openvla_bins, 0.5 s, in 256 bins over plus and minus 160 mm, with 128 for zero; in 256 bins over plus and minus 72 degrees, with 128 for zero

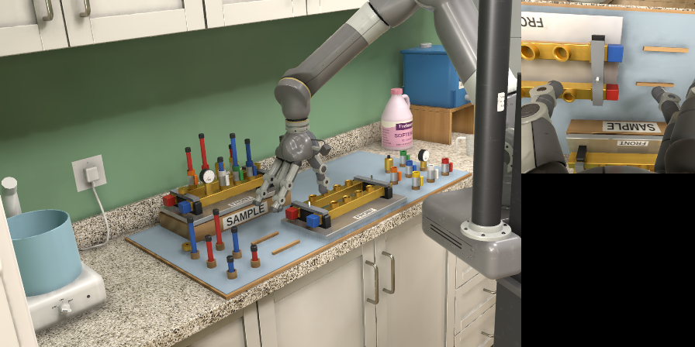R 107 56 1448, 8 95 32, -76 26 -59, 137, tips 0 -81 177, 30 121 160, 0 79 179, -30 125 157. Camera 1502, -9 -95 -31

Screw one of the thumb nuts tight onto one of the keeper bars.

49 111 102 132 135 133 176 128 136 128 128 128 128 128 112 128 128 128 128
